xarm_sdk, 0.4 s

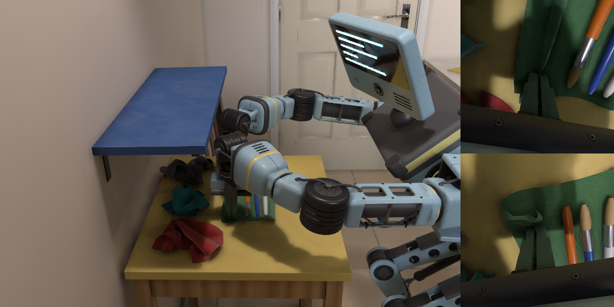R 653 -67 14, 3 1 -100, -100 1 -3, 2. L 654 104 14, 4 0 -100, -100 0 -4, 2. Base. Camera 561 1156 715, 8 -90 -44, -100 -6 -5
right.set_servo_cartesian([652.5, -67.1, 14.2, -178.1, 0.7, -90.3])
right.set_gripper_position(14)
left.set_servo_cartesian([654.2, 104.3, 13.8, -177.8, 0.3, -90.0])
left.set_gripper_position(15)
base.move(0.0, 0.0, 0.0)

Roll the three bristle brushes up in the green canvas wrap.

right.set_servo_cartesian([652.3, -69.0, 18.2, -176.5, 0.3, -90.2])
right.set_gripper_position(22)
left.set_servo_cartesian([652.8, 106.3, 18.8, -176.3, 0.3, -89.5])
left.set_gripper_position(23)
